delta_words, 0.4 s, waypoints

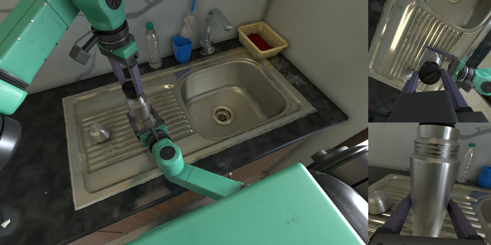R -151 525 363, -50 24 83, 86 0 51, 64. L -145 380 350, 0 100 0, 85 0 -53, 47. Camera 622, 0 85 52, 100 0 0

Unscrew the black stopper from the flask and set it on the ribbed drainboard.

R right 0 tipaway 0 close 10 L left 4 up 17 near 4 cw 1 close 10
